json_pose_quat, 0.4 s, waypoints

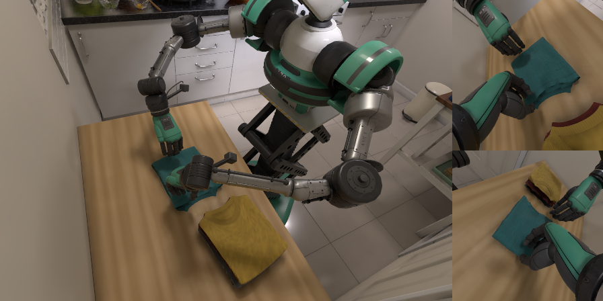R 485 -85 849, 0 -13 -99, -2 99 -13, 21, tips 15 29 124, 21 65 125, 4 65 125, -13 66 122, -27 67 109. L 527 112 853, 1 16 -99, -5 99 16, 19, tips 15 -30 124, 21 -64 125, 4 -64 125, -13 -64 122, -28 -66 109. Base. Camera 687 429 1485, -43 -49 -76, -83 55 11
{"right": {"position": [0.485, -0.085, 0.849], "rotation": [0.003, 0.012, -0.998, 0.066], "gripper": 0.021, "thumb": [0.015, 0.029, 0.124], "index": [0.021, 0.065, 0.125], "middle": [0.004, 0.065, 0.125], "ring": [-0.013, 0.066, 0.122], "little": [-0.027, 0.067, 0.109]}, "left": {"position": [0.527, 0.112, 0.853], "rotation": [0.005, -0.022, 0.997, 0.080], "gripper": 0.019, "thumb": [0.015, -0.030, 0.124], "index": [0.021, -0.064, 0.125], "middle": [0.004, -0.064, 0.125], "ring": [-0.013, -0.064, 0.122], "little": [-0.028, -0.066, 0.109]}, "base": [0.000, 0.000, 0.000]}

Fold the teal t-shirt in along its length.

{"right": {"position": [0.511, -0.110, 0.877], "rotation": [0.003, 0.012, -1.000, 0.026], "gripper": 0.025, "thumb": [0.015, 0.026, 0.124], "index": [0.021, 0.067, 0.125], "middle": [0.004, 0.067, 0.125], "ring": [-0.013, 0.068, 0.122], "little": [-0.027, 0.070, 0.109]}, "left": {"position": [0.478, 0.087, 0.890], "rotation": [0.004, -0.023, 1.000, 0.010], "gripper": 0.024, "thumb": [0.015, -0.027, 0.124], "index": [0.021, -0.067, 0.125], "middle": [0.004, -0.067, 0.125], "ring": [-0.013, -0.067, 0.122], "little": [-0.028, -0.070, 0.109]}}
